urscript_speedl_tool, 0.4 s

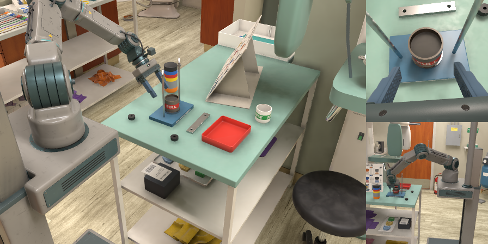R -91 727 1273, 55 76 -34, -52 0 -85, 76. Base. Camera 820, 0 57 82, 100 0 0

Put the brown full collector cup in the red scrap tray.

speedl(in_tool([0.008, 0.001, 0.028, 0.00, 0.00, 0.00]), a=5)
rq_move(78)
set_base([0.000, 0.000, 0.000])
